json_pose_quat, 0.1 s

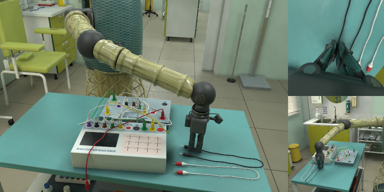R 907 174 22, 0 0 -100, 87 -49 0, 12. Camera 1601 -224 664, -85 23 -48, 25 97 2
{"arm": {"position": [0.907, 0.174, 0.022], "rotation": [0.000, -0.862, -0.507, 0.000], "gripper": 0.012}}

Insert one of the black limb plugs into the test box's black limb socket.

{"arm": {"position": [0.902, 0.174, 0.048], "rotation": [0.012, -0.860, -0.509, -0.019], "gripper": 0.000}}
